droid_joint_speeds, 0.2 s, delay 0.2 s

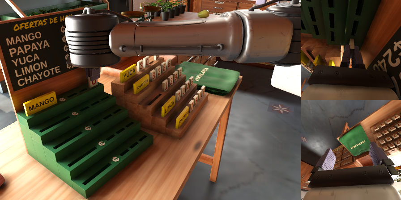R joints 122 63 -97 130 -65 98 -113, 359 -269 428, 0 0 -100, 0 100 0, 94. L joints 87 55 -97 86 84 -75 -44, 592 391 205, 13 2 -99, 96 25 13, 9. Torso joints 466. Camera -179 747 573, 68 -54 -49, -62 -78 1

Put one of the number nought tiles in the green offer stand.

[0.00, 0.00, 0.00, 0.00, 0.00, 0.00, 0.00, 0.00, 0.00, 0.00, 0.00, 0.00, 0.00, 0.00, 0.00, 0.78, 0.000]
